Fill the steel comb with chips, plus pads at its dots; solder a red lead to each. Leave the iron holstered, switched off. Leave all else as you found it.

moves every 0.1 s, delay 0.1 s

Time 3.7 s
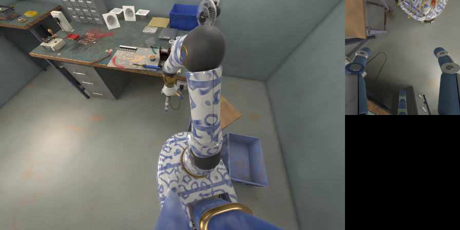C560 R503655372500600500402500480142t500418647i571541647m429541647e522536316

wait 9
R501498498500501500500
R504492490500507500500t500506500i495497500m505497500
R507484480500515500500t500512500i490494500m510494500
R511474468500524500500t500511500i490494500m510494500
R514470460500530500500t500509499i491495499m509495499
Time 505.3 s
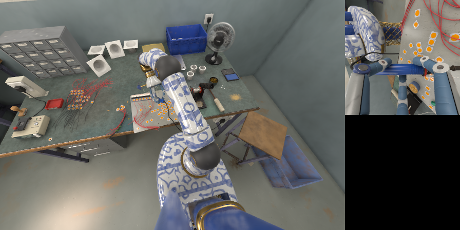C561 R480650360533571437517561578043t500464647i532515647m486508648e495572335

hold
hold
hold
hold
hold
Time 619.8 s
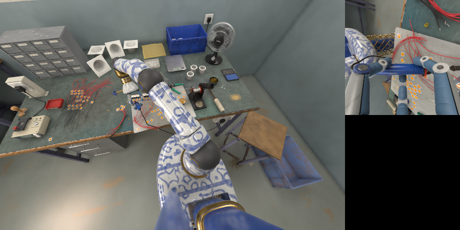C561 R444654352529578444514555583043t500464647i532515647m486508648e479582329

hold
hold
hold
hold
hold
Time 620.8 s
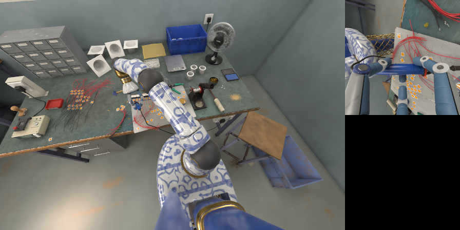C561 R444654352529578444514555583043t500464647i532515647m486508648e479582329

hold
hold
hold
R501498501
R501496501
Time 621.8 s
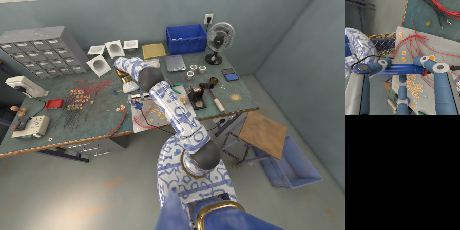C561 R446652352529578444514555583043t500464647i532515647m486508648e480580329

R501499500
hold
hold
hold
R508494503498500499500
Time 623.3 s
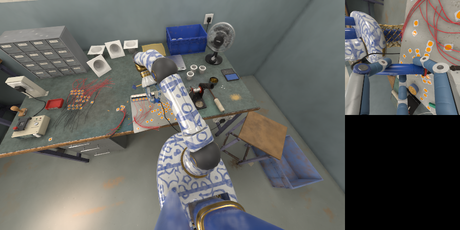C561 R473649359532571437516561577043t500464647i532515647m486508648e492574334

hold
hold
hold
hold
hold
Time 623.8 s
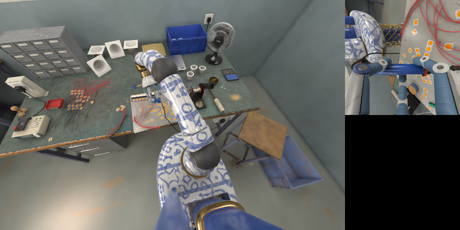C561 R474649359533571437516561578043t500464647i532515647m486508648e492574334

R500501500
R500502499
R500503499
hold
R500501500
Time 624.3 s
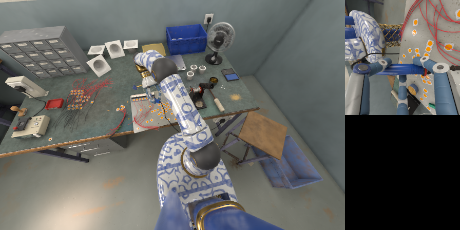C561 R474650359533571437516561577043t500464647i532515647m486508648e492574334

R500501500
hold
hold
hold
hold
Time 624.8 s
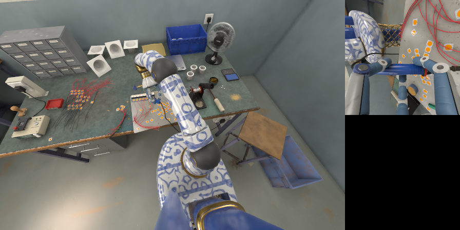C561 R474651359533571437516561578043t500464647i532515647m486508648e492574334

hold
hold
hold
R501501500
R501501499
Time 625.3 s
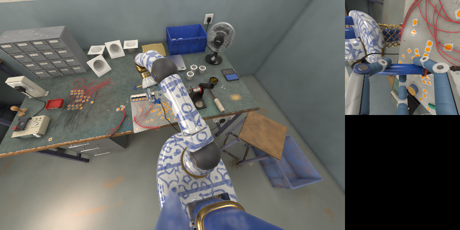C561 R473651359533571437516561578043t500464647i532515647m486508648e492574334

R501501499
R500501499
hold
hold
hold
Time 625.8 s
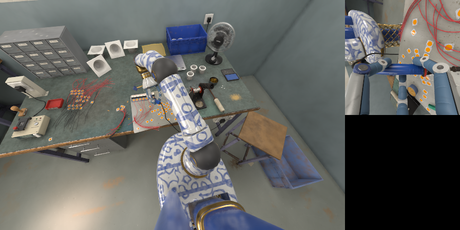C561 R474651359533571438516561578043t500464647i532515647m486508648e492574334

hold
hold
hold
hold
hold
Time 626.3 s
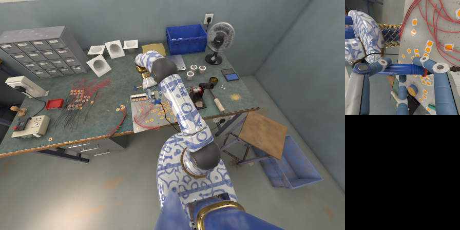C561 R474651359533571438516561578043t500464647i532515647m486508648e492574334

hold
hold
hold
hold
hold
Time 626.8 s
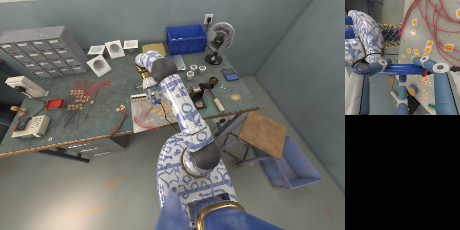C561 R474651359533571438516561578043t500464647i532515647m486508648e492574334

hold
hold
hold
hold
hold
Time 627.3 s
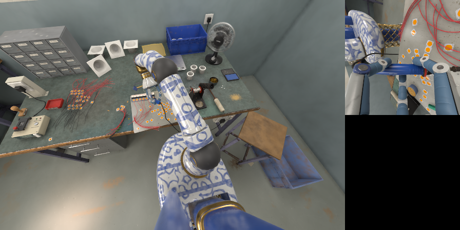C561 R474651359533571438516561578043t500464647i532515647m486508648e492574334

hold
hold
hold
hold
hold
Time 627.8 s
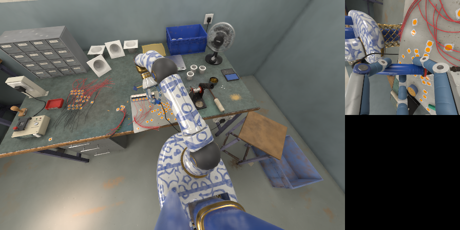C561 R474651359533571438516561578043t500464647i532515647m486508648e492574334

hold
hold
hold
R500498500
R500495501
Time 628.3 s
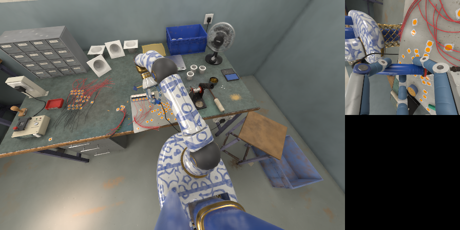C561 R474651359533571438516561578043t500464647i532515647m486508648e492574334

R502493500
R503493500
hold
R501498500
hold
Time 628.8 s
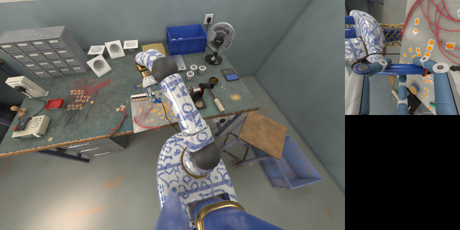C561 R474649359533571437516561578043t500464647i532515647m486508648e493573334

hold
hold
hold
hold
R496501499
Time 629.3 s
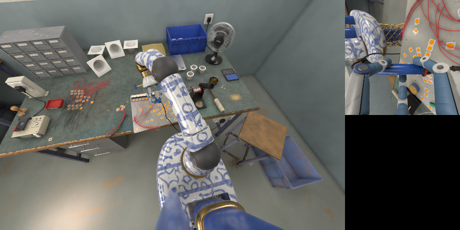C561 R475649359533571437516561578043t500464647i532515647m486508648e493573334

R492502498
R493503498
R497503499
R500502500
hold
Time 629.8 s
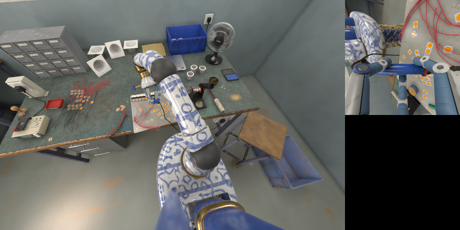C561 R472650358533571437516561577043t500464647i532515647m486508648e491574334

hold
hold
hold
hold
hold
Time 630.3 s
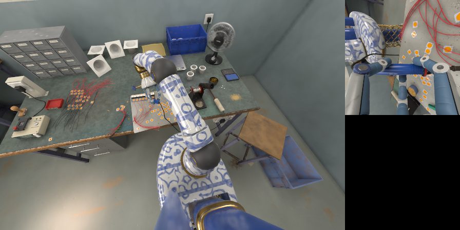C561 R472650358533571437516561577043t500464647i532515647m486508648e491574334

R501500500
hold
R502500501
hold
R502500500
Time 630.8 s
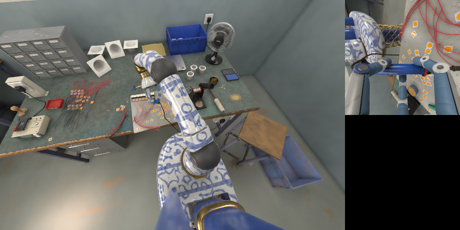C561 R472650358533571437516561577043t500464647i532515647m486508648e492574334

R502500500
hold
hold
hold
hold
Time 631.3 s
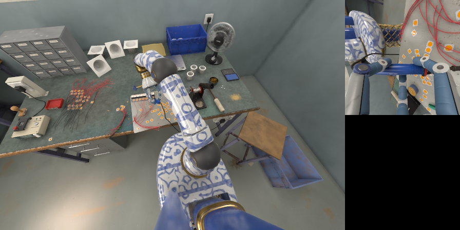C561 R473651359533571437516561578043t500464647i532515647m486508648e492574334

hold
R500499500
R499498500
R499496500
R500495500
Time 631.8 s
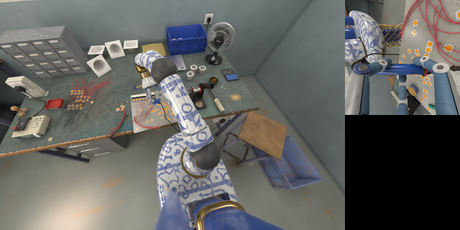C561 R473650359533571437516561577043t500464647i532515647m486508648e492574334

R503496500
R506498500
hold
hold
hold
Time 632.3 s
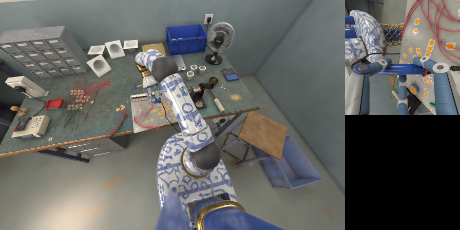C561 R475649359533571437516561578043t500464647i532515647m486508648e493573334

hold
hold
hold
hold
R506489500
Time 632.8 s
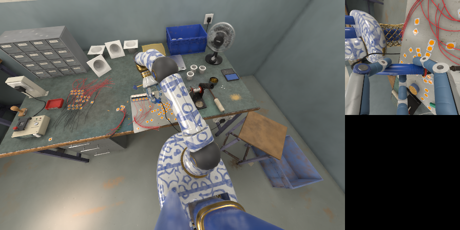C561 R474649359533571437516561578043t500464647i532515647m486508648e493573334

R515479498
R533478495e522472493
R549484492
R558491492
R560495491
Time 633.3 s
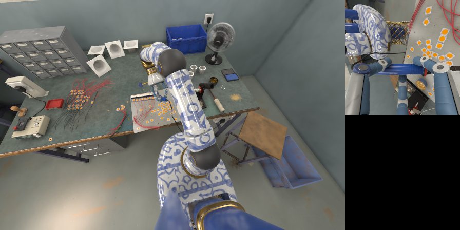C561 R487642357532571437516561578043t500464647i532515647m486509648e501563331

R561498491
R561499491
R561500491
R559501492
R550504493
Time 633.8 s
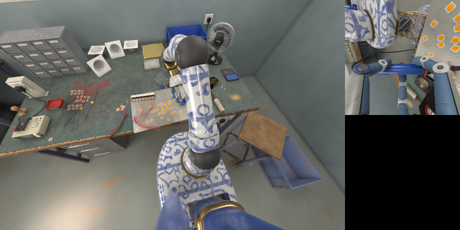C561 R515641352532571437516561577043t500464647i532515647m486509648e514551326

R537507495
R520508497
R507507499
R501505500
hold
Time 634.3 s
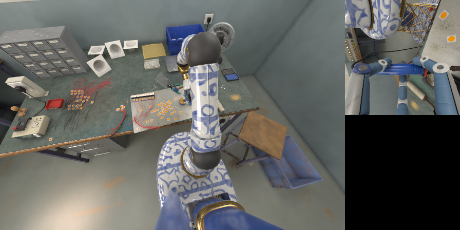C561 R534644349532571437516561577043t500464647i532515647m486509648e520550325

hold
hold
hold
hold
hold
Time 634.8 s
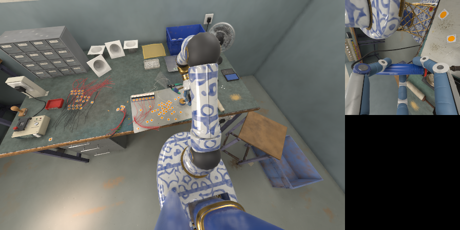C561 R534645349533571437516561577043t500464647i532515647m486509648e520550325

R500494499
R502489497
R508491489
R513497481
R516501477
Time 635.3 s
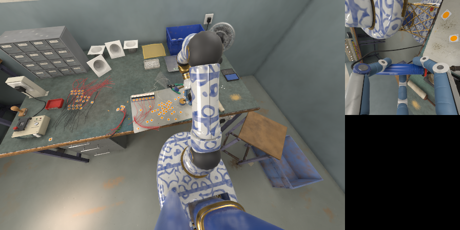C561 R535642348533571437516561578043t500464647i532515647m486509648e521548323

R516504477
R515509479
R512514482
R508517489
R504516495
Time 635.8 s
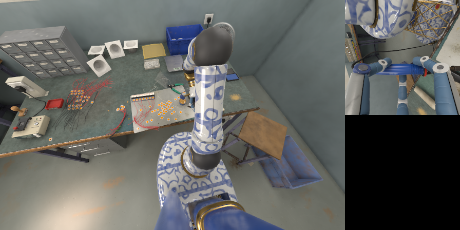C561 R542645337533571437516561578043t500464647i532515647m486509648e523544318

R501510499
R500505500
hold
hold
hold
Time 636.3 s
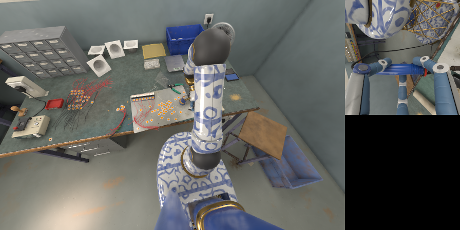C561 R544651335533571437516561577043t500464647i532515647m486509648e523546321

hold
hold
hold
hold
hold
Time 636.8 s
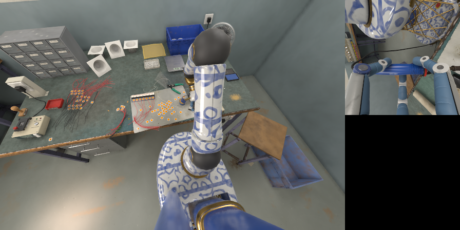C561 R544651335533571437516561577043t500464647i532515647m486509648e523546320

hold
R499492500
R498484502
R494479509
R488479518
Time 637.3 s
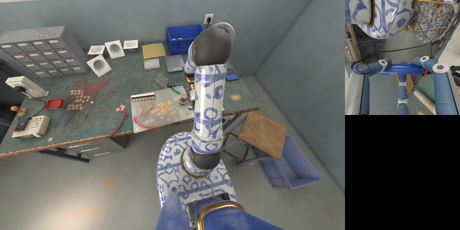C561 R543648335533571437516561578043t500464647i532515647m486509648e524544319

R483487525
R481496527
R483500524
R487501518
R493505509
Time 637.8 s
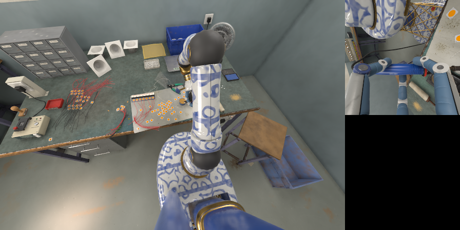C561 R536642347533571437516561577043t500464647i532515647m486509648e521548323

R498508503
R500506500
hold
R500500500
hold
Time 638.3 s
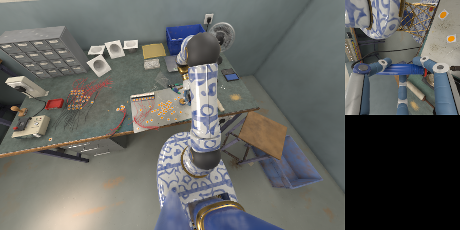C561 R534645349533571437516561577043t500464647i532515647m486509648e520550325

hold
hold
hold
R495494501
R487489502
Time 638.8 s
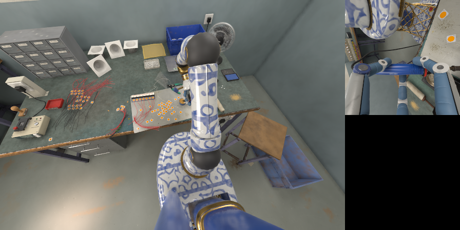C561 R534645350533571437516561577043t500464647i532515647m486509648e520550325

R471491504
R457496506
R450500508
R449502508
R449504508
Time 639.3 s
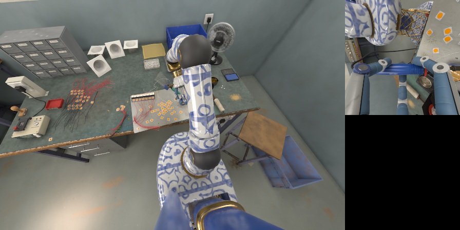C561 R518642352533571437516561578043t500464647i532515647m486509648e514552326

R449506508
R450507508
R450508507
R450509507
R452510507
